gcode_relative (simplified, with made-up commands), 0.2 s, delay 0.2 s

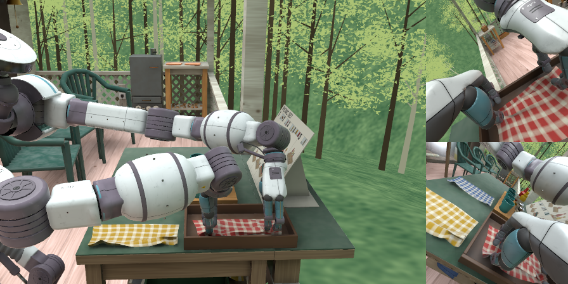R 834 -25 53, -1 2 -100, -32 95 2, 19, tips 21 38 153, 30 78 154, 6 78 155. L 1000 34 56, -1 2 -100, -32 95 2, 20, tips 21 -38 153, 30 -78 154, 6 -80 155. Base. Camera 1104 -1003 633, -24 92 -31, 97 26 1

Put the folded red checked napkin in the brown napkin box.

T1 G91 G1 X-0.1 Y-0.2 Z12.6 A0.0 B0.0 C0.0 S19.8
T2 G91 G1 X-0.2 Y0.3 Z13.3 A0.0 B0.0 C0.0 S20.0
